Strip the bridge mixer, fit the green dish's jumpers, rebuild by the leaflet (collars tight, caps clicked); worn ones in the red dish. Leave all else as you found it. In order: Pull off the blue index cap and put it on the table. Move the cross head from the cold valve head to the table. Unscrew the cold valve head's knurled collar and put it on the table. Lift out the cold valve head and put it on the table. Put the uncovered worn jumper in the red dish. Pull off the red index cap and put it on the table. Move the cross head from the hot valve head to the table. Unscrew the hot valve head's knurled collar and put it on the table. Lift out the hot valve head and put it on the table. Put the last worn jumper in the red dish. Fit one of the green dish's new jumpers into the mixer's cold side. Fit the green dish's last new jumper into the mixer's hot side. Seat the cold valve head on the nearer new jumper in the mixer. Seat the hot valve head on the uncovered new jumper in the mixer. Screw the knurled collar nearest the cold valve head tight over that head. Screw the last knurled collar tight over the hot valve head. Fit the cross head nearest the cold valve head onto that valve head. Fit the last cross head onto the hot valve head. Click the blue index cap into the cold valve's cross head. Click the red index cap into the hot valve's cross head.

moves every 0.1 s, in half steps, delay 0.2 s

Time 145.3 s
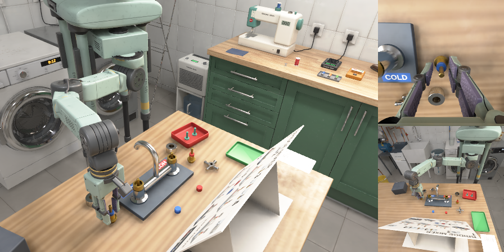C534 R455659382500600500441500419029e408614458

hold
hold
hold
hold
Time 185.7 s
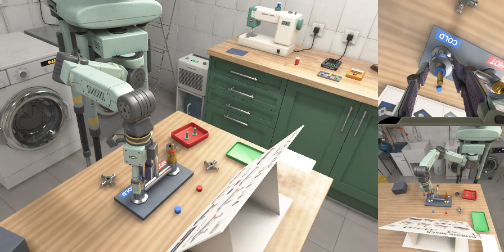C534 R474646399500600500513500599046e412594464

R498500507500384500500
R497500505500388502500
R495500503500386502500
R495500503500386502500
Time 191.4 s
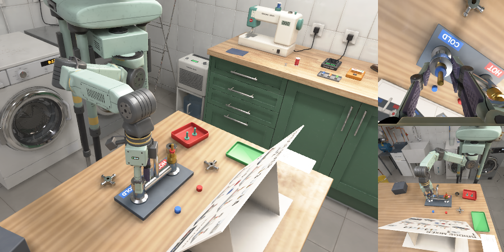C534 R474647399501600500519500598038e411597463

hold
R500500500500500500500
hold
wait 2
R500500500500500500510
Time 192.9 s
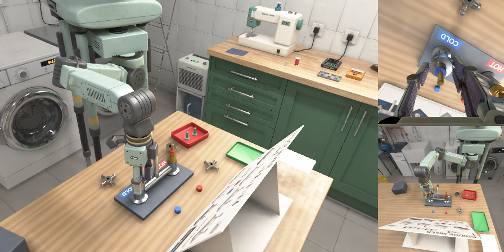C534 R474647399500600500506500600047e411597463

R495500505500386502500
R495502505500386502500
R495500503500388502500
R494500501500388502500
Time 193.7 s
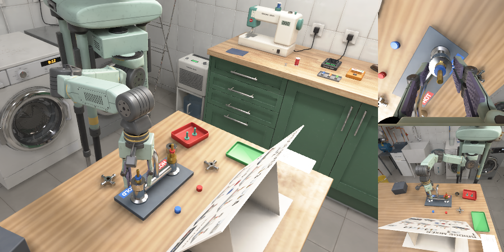C534 R472647401500600500400500495047e408604462

R495500495500388500500
R496500493500386502500e502498500
R499500494500388502482e502494501
R499500496500416500500
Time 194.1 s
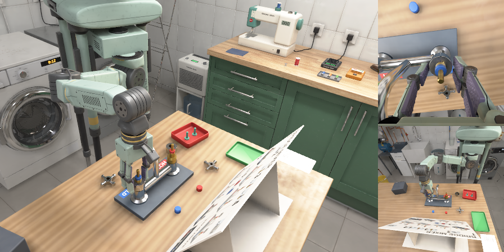C534 R471647400500600500439500421047e407608461

R500502498500460500500
hold
hold
R500500500
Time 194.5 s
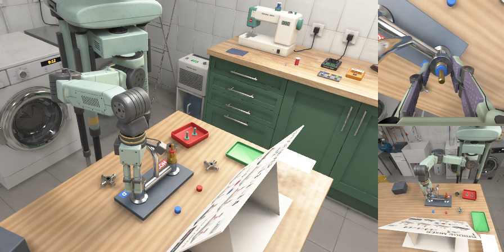C534 R471647399500600500493500400040e408607461

hold
hold
R500500502500542500500
R501500504500582500500
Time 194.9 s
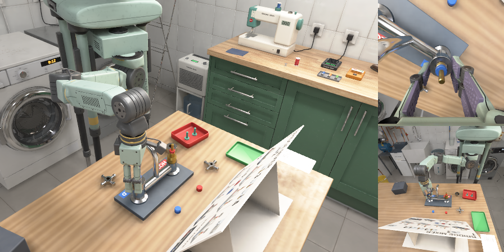C534 R471647399500600500493500400039e408607461

R501500506500596500500
R503500503500594498500
R503500503500596498500
R505500503500598498500
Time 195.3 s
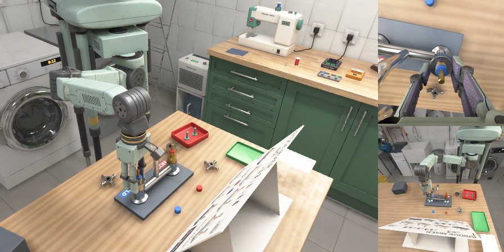C534 R471647400500600500440500420039e408605462

R504500501500598500500
R504500501500596498500
R504500499498596499500
R504500499500594498500
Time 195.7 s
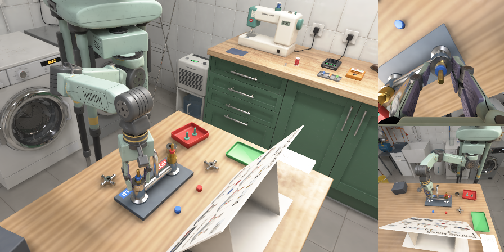C534 R472647401500600500404500472039e408602462

R501500498500576500500
R501500498500560500500
R500500498500550500500
R500500498500546500500
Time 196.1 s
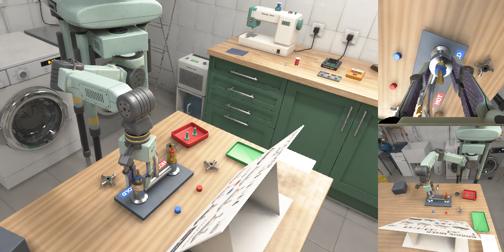C534 R473647401500600500407500536039e409599463

R500500498500546498500
R500500498498546499500
R500500498498546500500
R500500498500548500500e500504498
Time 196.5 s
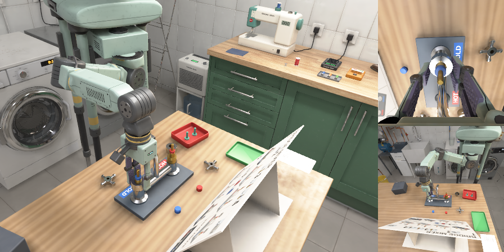C534 R474647401500600501425500567039e410597464

R498500499500548500500e498516492
R498500499500548500500
R498500499500548500500
R500500498500546500500
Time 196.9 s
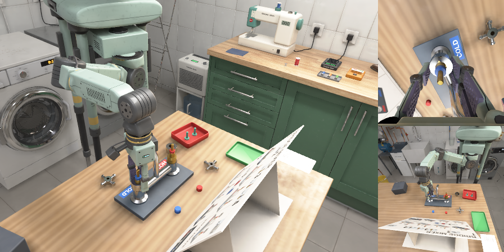C534 R474647400500600500452500588039e410598463

R500500500500534500500
R500500500500524500500
R498500500500518500500
R498500500500518500500
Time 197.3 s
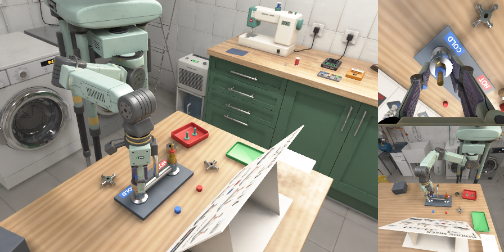C534 R474647399500600500481500598038e411597463

R498500500500518500500
R500500500500498500500
hold
hold
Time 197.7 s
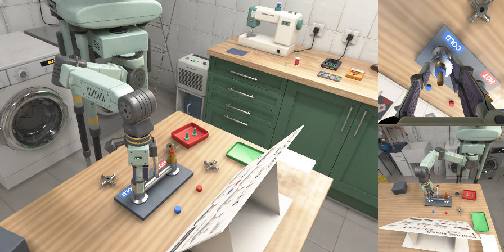C534 R474647399500600500492500600038e411596464

hold
hold
R500500500500496500512
hold
hold
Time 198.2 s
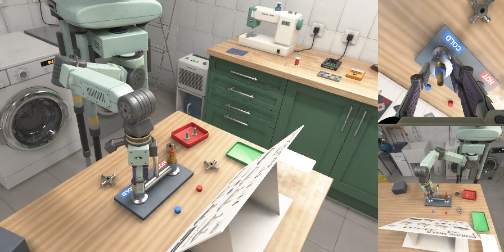C534 R474647399500600500489500599038e411596464

R500500500500500500500
hold
hold
R500484500
R500464500
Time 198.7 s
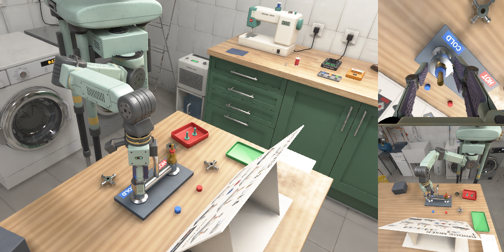C534 R474647399500600500488500599050e411596464

R500434502
R501414504500496500503
R504412509500478500500
R507424519500458500500
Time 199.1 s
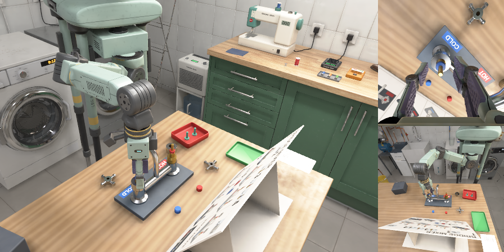C534 R474639399500600500488500599050e413593464

R510442532500440502500
R513462544500430502500
R519480557500420502500
R521494567500416502500
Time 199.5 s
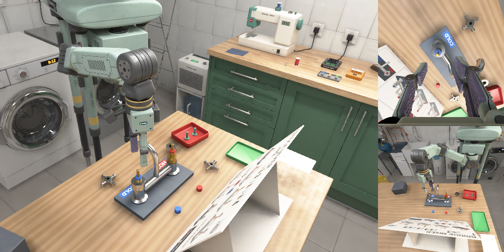C534 R476622403500600500461500592053e416587467

R523500575502410501500
R521500575502406500500
R523502573502402500500e480526493
R522508569502400501500
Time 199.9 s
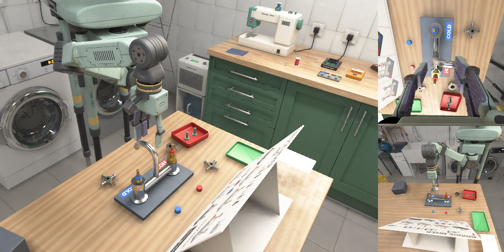C534 R480620417500600499414500551053e411587469

R520524561502398501500
R518538553502398501500
R515550550502394501500e488540486
R515556550502392501500e487532491
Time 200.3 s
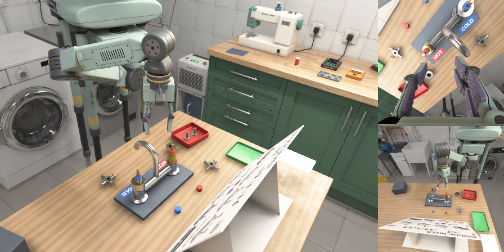C534 R485623434500600499405500469053e407596466

R514560548502394501500e486524495
R514560546502396501500e488526495
R514560546502400500500e491522496
R516560546502402500500e493522496
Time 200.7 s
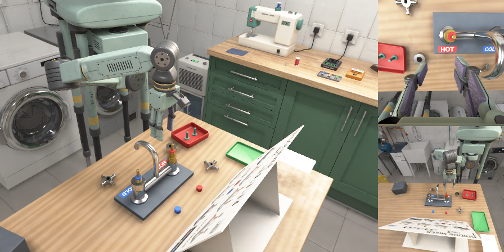C534 R488633443500600499447499415053e405600465

R513554542502408500500e497520495
R511548536500412502500e497512497
R510540531500416500500e500518494
R508528523502424500500e503528489
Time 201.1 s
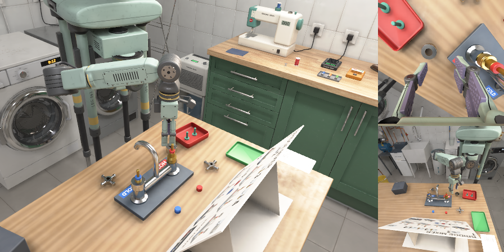C534 R491646453500600500518500402053e403605464

R504520516502430500500e500506498
R502512510500440500500e499496502
R499504504500464500500
hold
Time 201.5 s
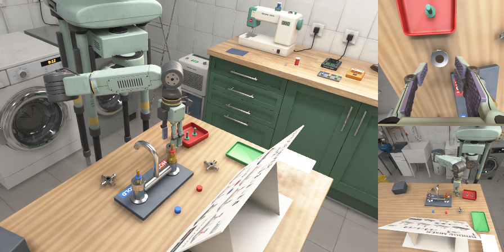C534 R492653458500600500570500428053e403608463

hold
hold
R500514500
R500530500
